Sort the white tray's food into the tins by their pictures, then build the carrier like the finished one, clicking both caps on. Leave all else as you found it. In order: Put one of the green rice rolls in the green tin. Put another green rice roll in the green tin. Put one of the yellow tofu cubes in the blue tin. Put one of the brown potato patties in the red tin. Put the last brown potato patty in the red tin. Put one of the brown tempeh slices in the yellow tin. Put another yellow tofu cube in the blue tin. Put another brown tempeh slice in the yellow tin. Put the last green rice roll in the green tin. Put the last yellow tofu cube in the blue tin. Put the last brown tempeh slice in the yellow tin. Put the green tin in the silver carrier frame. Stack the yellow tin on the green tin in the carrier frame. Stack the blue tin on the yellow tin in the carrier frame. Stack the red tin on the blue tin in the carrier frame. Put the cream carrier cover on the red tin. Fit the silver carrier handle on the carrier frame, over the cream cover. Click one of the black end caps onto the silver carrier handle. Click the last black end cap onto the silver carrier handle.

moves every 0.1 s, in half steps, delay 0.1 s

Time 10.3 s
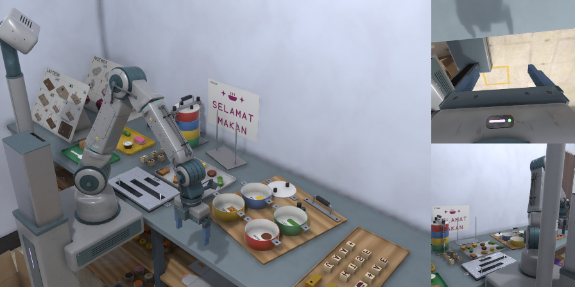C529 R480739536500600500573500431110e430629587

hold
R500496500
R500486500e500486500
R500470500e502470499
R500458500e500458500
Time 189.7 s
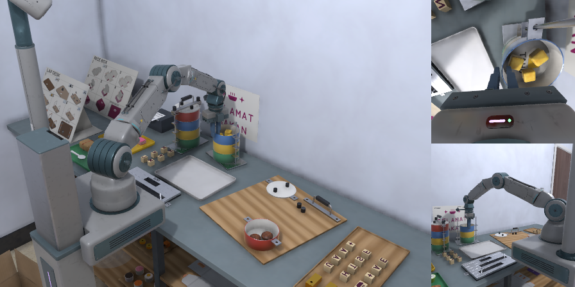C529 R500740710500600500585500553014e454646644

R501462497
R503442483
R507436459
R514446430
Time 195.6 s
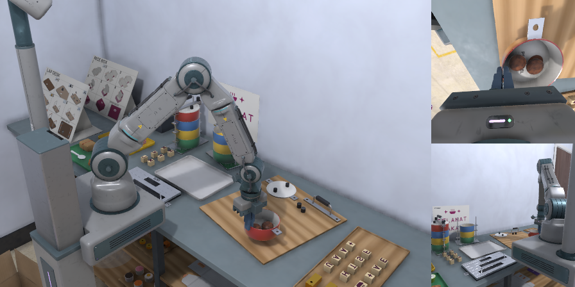C529 R527747562500600499582501558002e478613572

R497400521e433450513
R496404533502502499500e433454513
R493410545
R490416555
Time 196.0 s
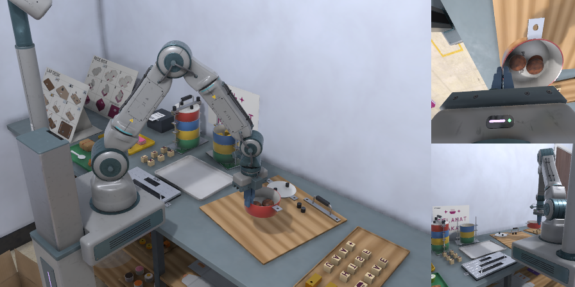C529 R527728566500600500582500557002e467605574

R489426567
R486434575
R485446582
R484454589500502500500
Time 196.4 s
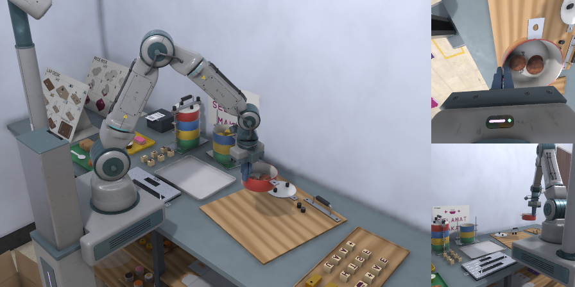C529 R524712580500600499582500557002e455598577

R484462594
R483468596
R484476598
R482482599
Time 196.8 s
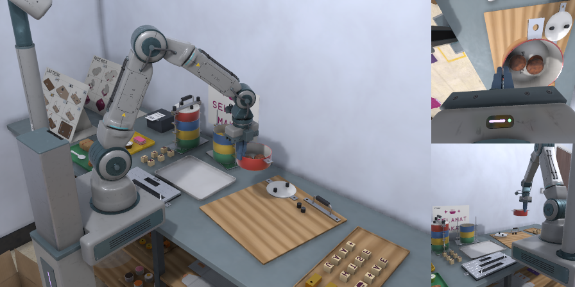C529 R521703600500600499583501556002e449597582

R482488599
R482490599502502499500
R482494599
R483496601
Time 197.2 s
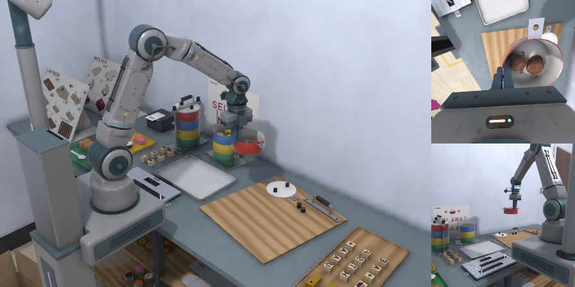C529 R517700621500600499583501556002e448598588

R481498601
R480500600
R482500599
R483498601e503524554
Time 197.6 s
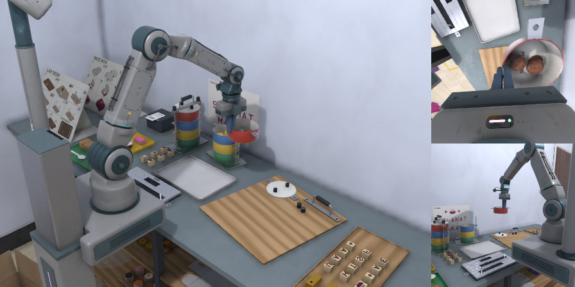C529 R513700643500600499583500555002e450601597

R483500601502502499500
R480500600
R482500599
R484498598
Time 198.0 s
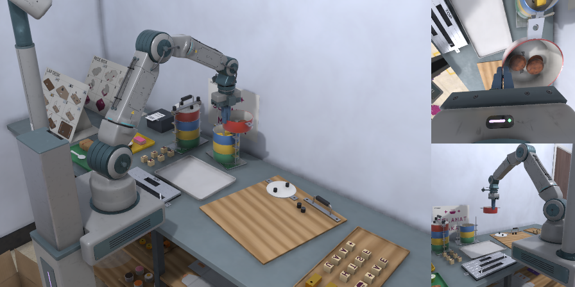C529 R509700665500600499584500554002e451607609

R482500599
R482500599
R482502599
R482506599500502500500
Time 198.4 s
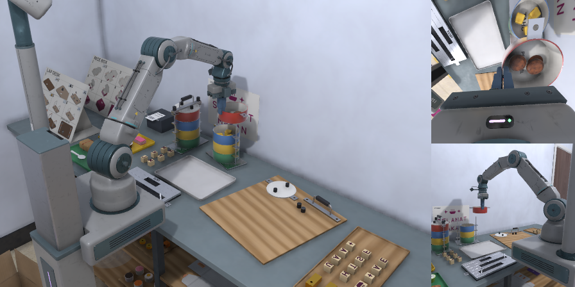C529 R505700686500600499584500554002e452617621

R484510589
R485516577502500499500
R490518555
R495520536
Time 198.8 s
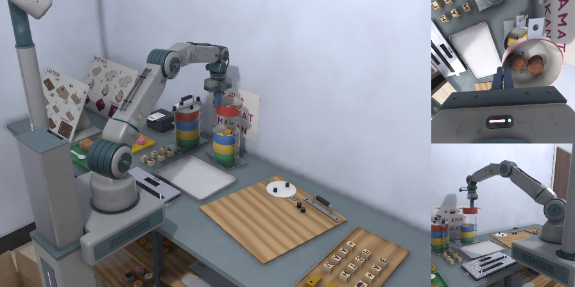C529 R502703706500600499584501554002e454631634

R499514516
hold
hold
hold
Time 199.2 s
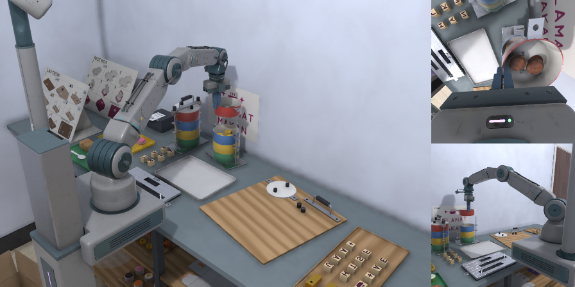C529 R501706711500600499584500554002e455636637

R500498500
hold
hold
R497514499
R496530497
